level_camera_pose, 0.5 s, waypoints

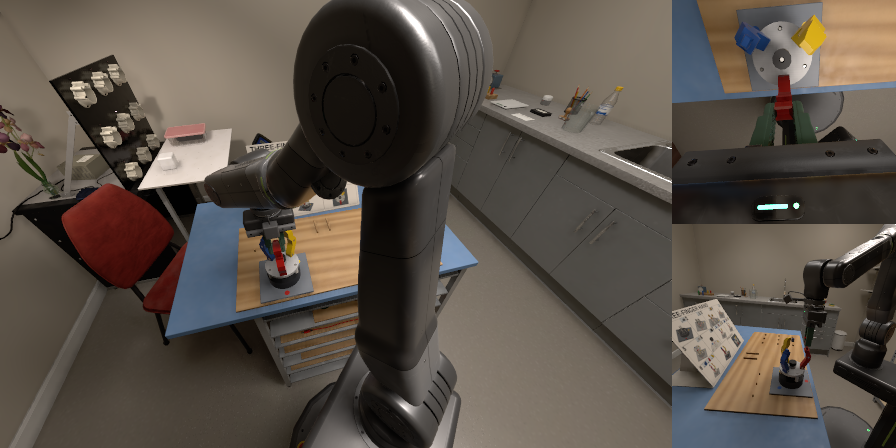R -153 475 421, 0 100 0, 96 0 27, 19. Base. Head 31 43. Camera 675, 0 68 73, 100 0 0
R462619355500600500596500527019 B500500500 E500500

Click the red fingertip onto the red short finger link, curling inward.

R462622355499600500596501527000
